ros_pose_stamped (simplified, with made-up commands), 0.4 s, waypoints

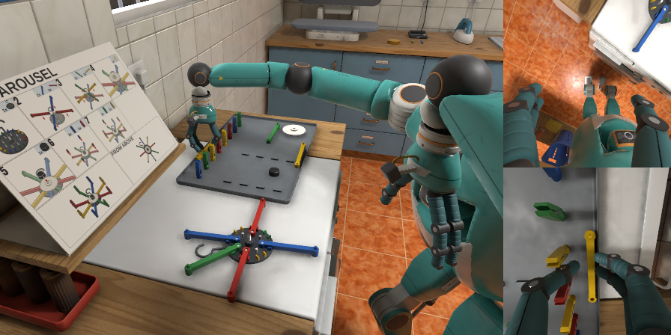R 600 -520 36, 2 4 -100, 84 -54 -1, 21, tips 0 -19 145, 12 18 147, -12 19 147. L 346 136 206, 0 0 -100, 0 -100 0, 126, tips 0 75 145, 12 -74 147, -12 -74 147. Base. Camera 707 483 589, -22 -82 -54, -97 26 -1
right_pose: {position: {x: 0.5999, y: -0.5203, z: 0.0361}, orientation: {x: -0.877, y: -0.480, z: -0.020, w: 0.014}}
right_gripper: {position: 0.0205}
right_thumb: {thumb_x: 0.0000, thumb_y: -0.0193, thumb_z: 0.1451}
right_index: {index_x: 0.0115, index_y: 0.0180, index_z: 0.1469}
right_middle: {middle_x: -0.0115, middle_y: 0.0186, middle_z: 0.1470}
left_pose: {position: {x: 0.3462, y: 0.1360, z: 0.2061}, orientation: {x: 1.000, y: 0.000, z: 0.000, w: 0.000}}
left_gripper: {position: 0.1261}
left_thumb: {thumb_x: 0.0000, thumb_y: 0.0751, thumb_z: 0.1454}
left_index: {index_x: 0.0115, index_y: -0.0741, index_z: 0.1465}
left_middle: {middle_x: -0.0115, middle_y: -0.0741, middle_z: 0.1465}
base: {forward: 0.0000, left: 0.0000, turn_left: 0.000}

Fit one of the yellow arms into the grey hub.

right_pose: {position: {x: 0.5834, y: -0.5095, z: 0.0367}, orientation: {x: -0.877, y: -0.479, z: -0.021, w: 0.015}}
right_thumb: {thumb_x: 0.0000, thumb_y: -0.0194, thumb_z: 0.1451}
right_index: {index_x: 0.0115, index_y: 0.0179, index_z: 0.1469}
right_middle: {middle_x: -0.0115, middle_y: 0.0184, middle_z: 0.1470}
left_pose: {position: {x: 0.3460, y: 0.1360, z: 0.2062}, orientation: {x: 1.000, y: 0.000, z: 0.000, w: 0.000}}
base: {forward: 0.0000, left: 0.0002, turn_left: 0.000}
